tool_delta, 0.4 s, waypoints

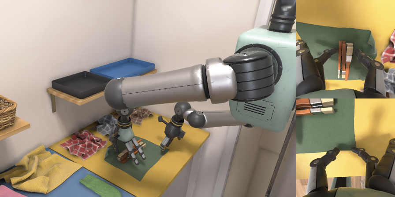R 144 713 1038, -22 97 14, 55 0 84, 30, tips 0 -25 145, 23 103 129, 0 22 147, -23 102 130. L -61 705 949, 0 100 1, -83 -1 55, 43, tips 0 31 145, 23 -99 132, 0 -29 147, -23 -102 129. Base. Camera 1549, 3 41 91, 100 -8 0

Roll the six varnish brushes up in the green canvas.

R500500500500500500501t500500500i500500500m500500500r500500500 L505483484496501522499t500500500i500496496m500500500r500500500 B500500500
